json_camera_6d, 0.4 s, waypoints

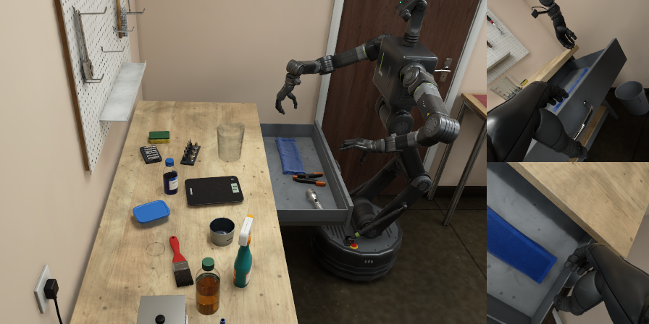R 240 -278 2294, 38 75 54, -92 37 13, 53, tips 15 13 124, 21 80 126, 4 81 125, -12 81 121, -28 83 110. L 518 -35 2082, -38 60 70, 73 66 -16, 94, tips 15 8 124, 21 -101 125, 4 -101 125, -13 -102 121, -27 -99 105. Base. Camera 1242, 5 -83 -56
{"right": {"position": [0.240, -0.278, 2.294], "rotation": [0.105, 0.541, -0.834, -0.919, 0.374, 0.126], "gripper": 0.053, "thumb": [0.015, 0.013, 0.124], "index": [0.021, 0.080, 0.126], "middle": [0.004, 0.081, 0.125], "ring": [-0.012, 0.081, 0.121], "little": [-0.028, 0.083, 0.110]}, "left": {"position": [0.518, -0.035, 2.082], "rotation": [0.562, -0.455, 0.691, 0.734, 0.659, -0.164], "gripper": 0.094, "thumb": [0.015, 0.008, 0.124], "index": [0.021, -0.101, 0.125], "middle": [0.004, -0.101, 0.125], "ring": [-0.013, -0.102, 0.121], "little": [-0.027, -0.099, 0.105]}, "base": [0.000, 0.000, 0.000]}

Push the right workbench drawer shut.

{"right": {"position": [0.240, -0.277, 2.295], "rotation": [0.105, 0.541, -0.835, -0.919, 0.374, 0.127], "gripper": 0.053, "thumb": [0.015, 0.013, 0.124], "index": [0.021, 0.081, 0.125], "middle": [0.004, 0.081, 0.125], "ring": [-0.012, 0.081, 0.121], "little": [-0.028, 0.083, 0.110]}, "left": {"position": [0.564, 0.020, 2.131], "rotation": [0.577, -0.444, 0.686, 0.716, 0.679, -0.162], "gripper": 0.095, "thumb": [0.015, 0.008, 0.124], "index": [0.021, -0.102, 0.125], "middle": [0.004, -0.101, 0.125], "ring": [-0.012, -0.103, 0.121], "little": [-0.028, -0.100, 0.105]}, "base": [0.001, 0.000, 0.000]}
